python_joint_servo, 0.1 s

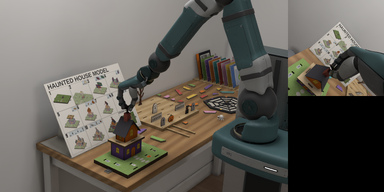R joints 89 16 128 -6 -5, 79 -495 1011, -5 -8 -100, 8 -99 8, 13, tips 15 33 124, 21 61 125, 4 61 125. Torso joints 674. Base. Camera 1232 487 1620, -74 -58 -35, -63 78 3
arm.servo_j([1.557, 0.271, 2.240, -0.097, -0.086])
arm.gripper.move(0.013)
arm.move_thumb(0.015, 0.033, 0.124)
arm.move_index(0.021, 0.061, 0.125)
arm.move_middle(0.004, 0.061, 0.125)
torso.move(0.674)
base.move(0.000, 0.000, 0.000)

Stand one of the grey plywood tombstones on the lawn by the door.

arm.servo_j([1.558, 0.223, 2.224, -0.028, -0.080])
arm.move_index(0.021, 0.060, 0.125)
arm.move_middle(0.005, 0.061, 0.125)
